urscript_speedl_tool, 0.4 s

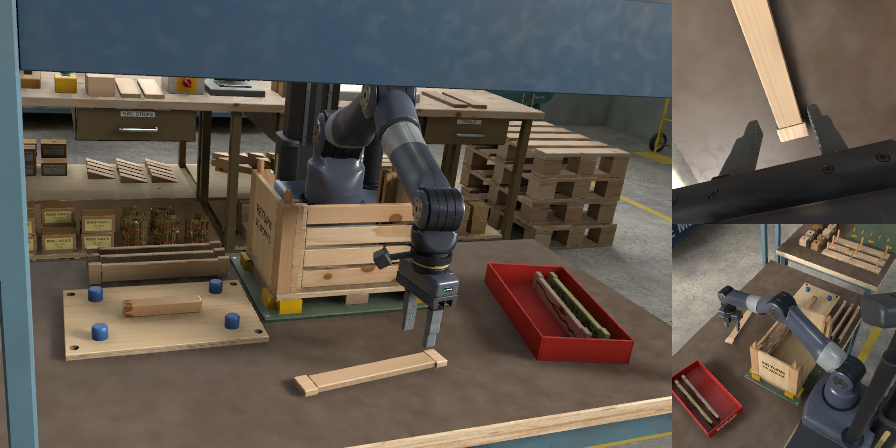R 201 575 1087, 0 100 1, -48 -1 88, 52. Base. Camera 635, 3 34 94, 99 -10 0

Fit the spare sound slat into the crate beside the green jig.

speedl(in_tool([0.000, -0.002, 0.110, 0.00, 0.00, 0.00]), a=5)
rq_move(134)
set_base([0.000, 0.000, 0.000])
